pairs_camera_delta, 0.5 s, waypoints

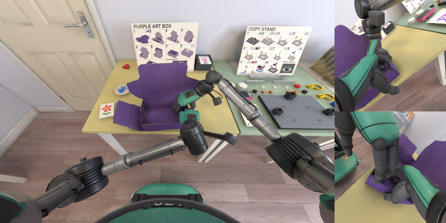R 85 7 591, 0 61 80, -99 10 -8, 42, tips 16 19 124, 21 75 125, 4 77 125, -13 73 122, -28 74 109. L 104 63 504, 4 45 89, -15 89 -44, 80, tips 15 1 124, 21 -94 125, 4 -94 126, -12 -95 122, -27 -94 107. Base. Head 0 45. Camera 1279, 0 -61 -79

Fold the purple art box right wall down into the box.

R: position x=+8 y=+7 z=+11 rotation rx=-0.1 ry=-1.0 rz=-1.0 grip=-12 thumb thumb_x=+0 thumb_y=+7 thumb_z=+0 index index_x=+0 index_y=-6 index_z=+0 middle middle_x=+0 middle_y=-4 middle_z=+0 ring ring_x=+0 ring_y=-5 ring_z=+0 little little_x=+0 little_y=-4 little_z=+0 | L: position x=+0 y=-4 z=-6 rotation rx=-1.1 ry=+0.0 rz=+0.3 grip=-1 thumb thumb_x=+0 thumb_y=+0 thumb_z=+0 index index_x=+0 index_y=+0 index_z=+0 middle middle_x=+1 middle_y=+0 middle_z=+0 ring ring_x=+0 ring_y=+0 ring_z=+0 little little_x=+0 little_y=-2 little_z=+0 | base forward=+0 left=+0 turn_left=+0.0
